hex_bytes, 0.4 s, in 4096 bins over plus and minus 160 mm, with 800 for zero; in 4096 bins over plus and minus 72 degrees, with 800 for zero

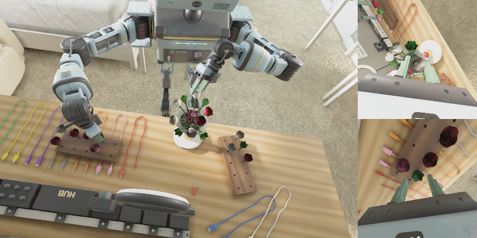R -302 748 355, 0 100 5, -64 -4 77, 51. L 122 641 525, -43 80 -43, 73 58 35, 37. Base. Camera 880, 6 86 51, 100 -7 0

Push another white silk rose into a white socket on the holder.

8008008008008008008A07C4800872800800800B8A800800800
